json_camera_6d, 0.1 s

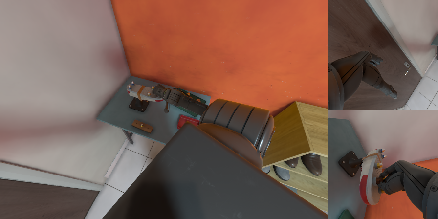R -37 -96 765, 0 -3 100, -87 -49 -1, 0, tips 12 33 103, 20 48 106, 4 32 100, -8 35 47, -18 35 43. L -521 145 -140, 0 59 81, 76 53 -38, 81, tips 13 10 103, 18 -89 104, 3 -89 105, -11 -90 102, -24 -88 86. Base. Head -50 54. Camera 1523, 0 -58 -81
{"right": {"position": [-0.037, -0.096, 0.765], "rotation": [-0.494, 0.869, 0.024, -0.870, -0.494, -0.015], "gripper": 0.000, "thumb": [0.012, 0.033, 0.103], "index": [0.020, 0.048, 0.106], "middle": [0.004, 0.032, 0.100], "ring": [-0.008, 0.035, 0.047], "little": [-0.018, 0.035, 0.043]}, "left": {"position": [-0.521, 0.145, -0.140], "rotation": [0.649, -0.617, 0.445, 0.760, 0.526, -0.380], "gripper": 0.081, "thumb": [0.013, 0.010, 0.103], "index": [0.018, -0.089, 0.104], "middle": [0.003, -0.089, 0.105], "ring": [-0.011, -0.090, 0.102], "little": [-0.024, -0.088, 0.086]}, "base": [0.000, 0.000, 0.000], "head": [-0.864, 0.946]}

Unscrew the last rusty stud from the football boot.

{"right": {"position": [-0.038, -0.092, 0.764], "rotation": [-0.482, 0.876, 0.010, -0.876, -0.481, -0.019], "gripper": 0.000, "thumb": [0.012, 0.032, 0.103], "index": [0.020, 0.047, 0.106], "middle": [0.004, 0.031, 0.100], "ring": [-0.008, 0.035, 0.048], "little": [-0.018, 0.035, 0.043]}, "left": {"position": [-0.522, 0.146, -0.141], "rotation": [0.649, -0.618, 0.443, 0.760, 0.527, -0.379], "gripper": 0.081, "thumb": [0.013, 0.010, 0.103], "index": [0.018, -0.089, 0.104], "middle": [0.003, -0.089, 0.105], "ring": [-0.011, -0.090, 0.102], "little": [-0.024, -0.088, 0.086]}, "base": [0.000, 0.000, 0.000], "head": [-0.864, 0.946]}
